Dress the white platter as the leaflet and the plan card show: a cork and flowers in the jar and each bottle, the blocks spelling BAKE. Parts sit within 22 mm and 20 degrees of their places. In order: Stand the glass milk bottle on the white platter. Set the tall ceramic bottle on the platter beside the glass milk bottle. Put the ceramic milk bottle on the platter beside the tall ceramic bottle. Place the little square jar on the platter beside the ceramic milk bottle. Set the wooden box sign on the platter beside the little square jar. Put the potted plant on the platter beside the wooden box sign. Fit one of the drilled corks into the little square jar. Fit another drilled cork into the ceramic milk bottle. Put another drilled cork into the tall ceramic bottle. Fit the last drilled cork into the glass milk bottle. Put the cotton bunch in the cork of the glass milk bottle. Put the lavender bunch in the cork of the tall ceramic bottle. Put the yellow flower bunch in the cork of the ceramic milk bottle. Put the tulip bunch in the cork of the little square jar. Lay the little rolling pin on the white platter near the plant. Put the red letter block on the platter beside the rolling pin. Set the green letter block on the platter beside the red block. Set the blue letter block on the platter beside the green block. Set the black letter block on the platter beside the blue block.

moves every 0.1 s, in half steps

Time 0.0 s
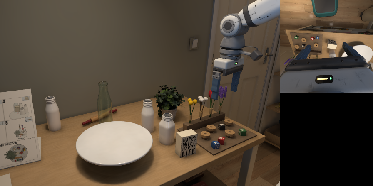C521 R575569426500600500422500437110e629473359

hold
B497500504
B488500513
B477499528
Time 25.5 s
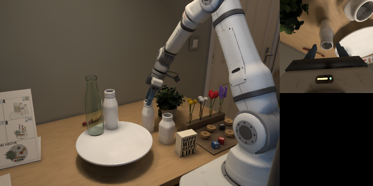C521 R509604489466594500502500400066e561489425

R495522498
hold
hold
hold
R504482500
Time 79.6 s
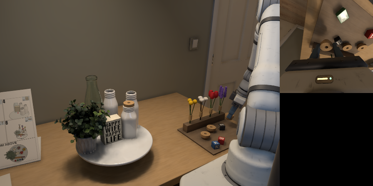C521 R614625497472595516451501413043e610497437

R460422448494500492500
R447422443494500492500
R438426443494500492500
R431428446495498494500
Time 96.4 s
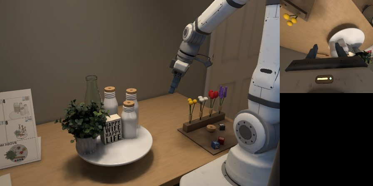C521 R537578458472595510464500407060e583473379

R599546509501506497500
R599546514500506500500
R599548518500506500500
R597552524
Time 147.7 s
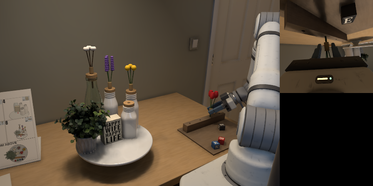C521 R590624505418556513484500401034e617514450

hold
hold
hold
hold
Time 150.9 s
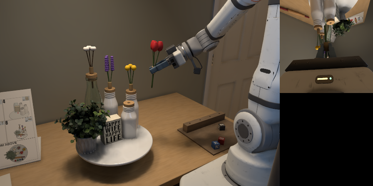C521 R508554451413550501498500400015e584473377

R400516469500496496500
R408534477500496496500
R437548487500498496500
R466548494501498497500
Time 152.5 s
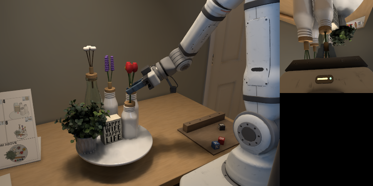C521 R489575446415553498502500400015e574475393

R500548500
R502540499
R502528499
R500512500
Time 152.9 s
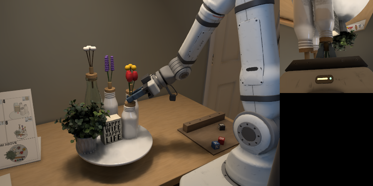C521 R489582446415553499501499400015e569477400

R500504500
hold
hold
R500500500
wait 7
R500500500500500500513
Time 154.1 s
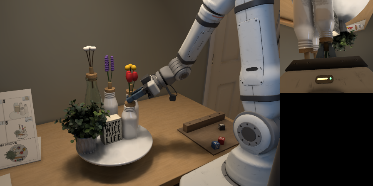C521 R489582446415553499501500400015e569477400

hold
hold
hold
R504496500
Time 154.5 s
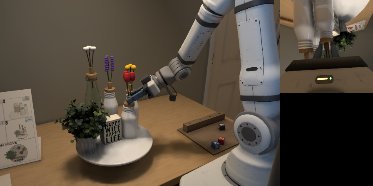C521 R489582446415553499501500400028e569477400

R522486501
R541476503500500500510
R555474510501498497500
R557480524502494495500
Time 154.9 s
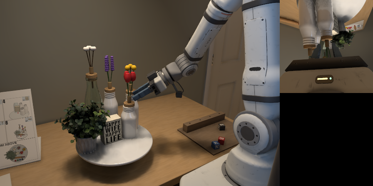C521 R496578447416554498502500400038e574476396

R554494550502490495500
R545512574503488492500
R527528591503486492500
R508536598505486491500
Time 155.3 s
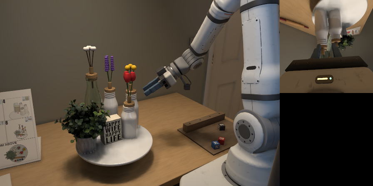C521 R506580461419558492511502401038e574478406

R490542597507486490500
R475542593507486490500
R461544588507484490500
R454544585507484492500
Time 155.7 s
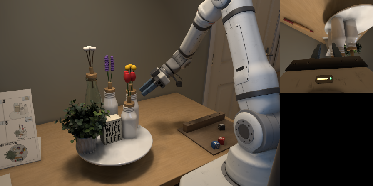C521 R501589481425564486523505403038e568488426

R445544581509484491500
R437542573511484490500
R430542568511484490500
R426542563511482490500
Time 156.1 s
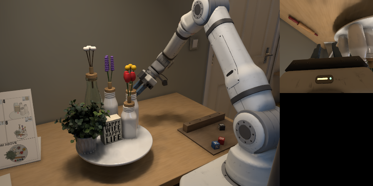C521 R488598497432570481536509407038e558501441

R421544558512482492500
R416544552513482494500
R414546547515480493500
R414548542516480492500
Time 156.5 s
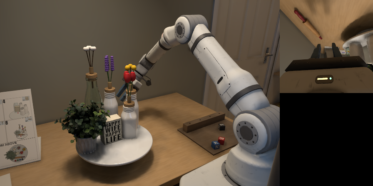C521 R471608509439576477550514414038e546518451

R415554535516480492500
R415556530515478495500
R419562524515478495500
R430566519515480495500
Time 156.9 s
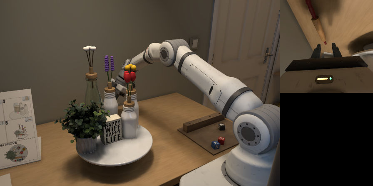C521 R454621516447582477564520426038e533541457

R449558508514484498500
R468544502509488500500
R485520500
R496506500
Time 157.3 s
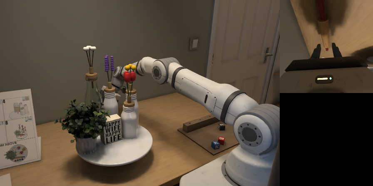C521 R446630518451584477571523433038e528557458

hold
hold
hold
R491514500
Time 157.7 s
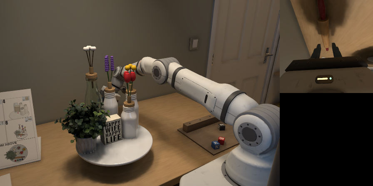C521 R446630518450584478571524433038e528556458

R482528499
R480538496
R482536495
R487528495
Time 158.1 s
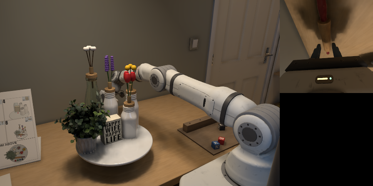C521 R442637517451584477571524433038e526565458

R491522495
R497512497
hold
hold
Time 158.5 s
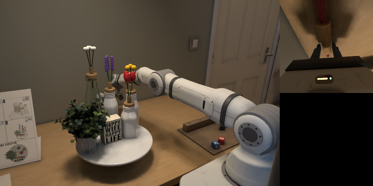C521 R441640517450584478571524433038e525568458

R500500500502500499482
hold
hold
hold
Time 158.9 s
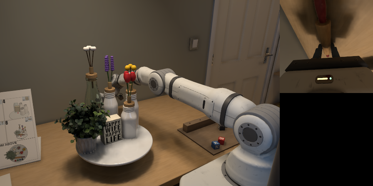C521 R441640517451584478571524433028e525568458

hold
hold
R501486502
R501464502
R505434502498500501500
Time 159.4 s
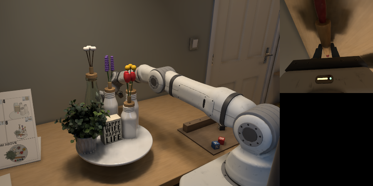C521 R441635517451584478571524433028e525566458

R512410501496500502500
R514394502495500503500
R518390501495500503500
R522390501495500503500
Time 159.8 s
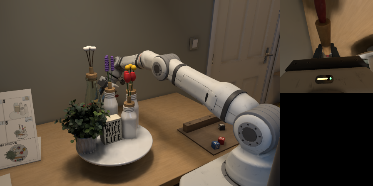C521 R445613517449582475570523432028e528552457

R527390501495498503500
R530392499
R533394496496500502500
R538392491495500503500
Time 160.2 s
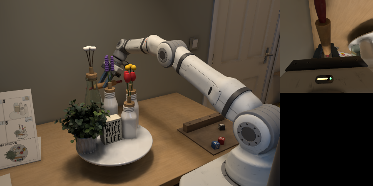C521 R451590517448581473570522432028e533539456

R541394490495500503500
R544398486
R545400477496500502500
R547400469
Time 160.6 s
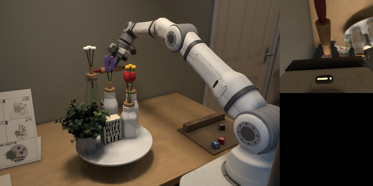C521 R461568513446579471569521431028e540524452

R550404466496502500500
R551408459
R550412451496500502500
R550416442
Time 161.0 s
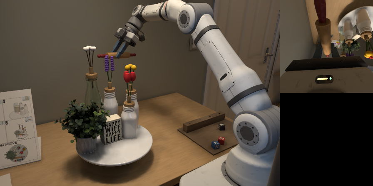C521 R472549503445578470568521430028e548506442

R549422435497500499500
R547428425497500499500
R545436420497500499500
R544442414497502499500
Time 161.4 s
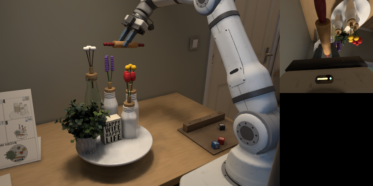C521 R482534487445578469568519429028e558491427

R541450408
R536456402498500501500
R533464399498500501500
R532470397497502499500
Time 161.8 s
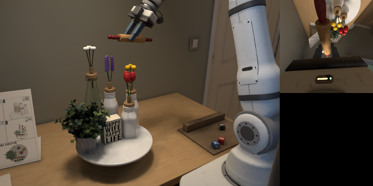C521 R489526466444577469566519428028e567479407

R528476394
R523484392
R520490391497502499500
R518496390
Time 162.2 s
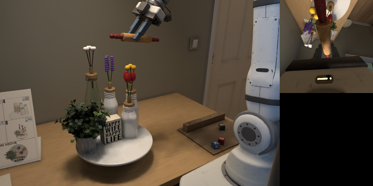C521 R494523443444577469565518426028e578474387

R518500390499502498500
R513506390
R511512389499502498500
R507518391
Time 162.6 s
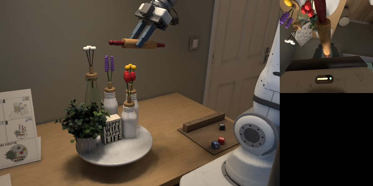C521 R497525419444577470564517425028e590474370

R506524394500502500500
R502530395499502498500
R499536397499504498500
R495542399
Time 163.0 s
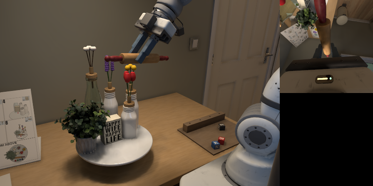C521 R497533396444578471562516424028e605477362

R492550402500502500500
R489556406501502497500
R486564412501504497500
R481574421499504498500
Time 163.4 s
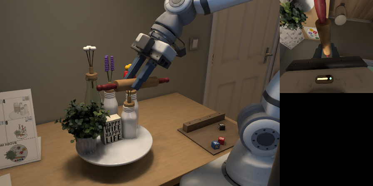C521 R495546377445579473561516422028e614479367

R478584433499504498500
R473592451501504497500
R470600468
R469604490501504497500
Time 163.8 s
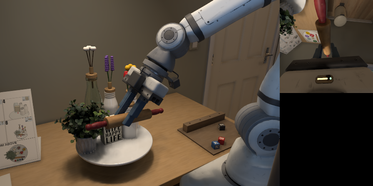C521 R489566367445580475559515421028e605476375

R469604514501504497500
R471598533503504497500
R473586548503504497500
R479578558503504497500
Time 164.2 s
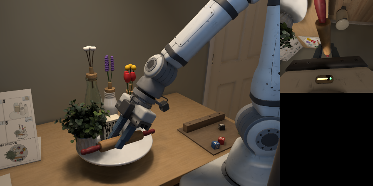C521 R483586374447582477557515419028e583473377

R479574569503506497500
R481570577503506497500
R482566585503506497500
R486562593503506497500
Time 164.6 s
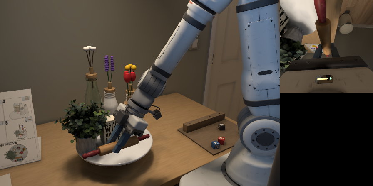C521 R479601391448583480554514417028e563476384

R486556594502506495500
R487550592502506495500
R490544588503504497500
R493536576503504497500
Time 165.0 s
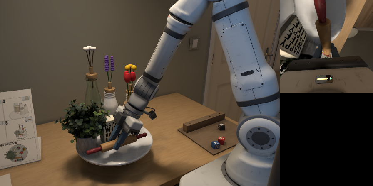C521 R477611411450585483552514416028e550482396

R497528556
R499518531502502499500
R500508513502502499500
hold
